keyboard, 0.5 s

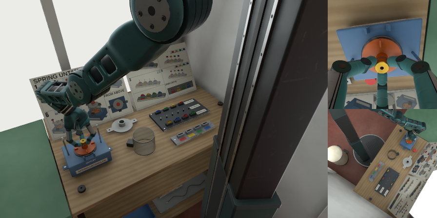R -331 651 652, 0 100 0, -100 0 9, 21, tips 0 -20 152, 16 9 152, -16 9 152. Base. Camera 759, 0 60 80, 100 0 0

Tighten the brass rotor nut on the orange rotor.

> a1 q39 z6 thumb 0 -3 0 index 4 2 -1 middle -3 2 -1
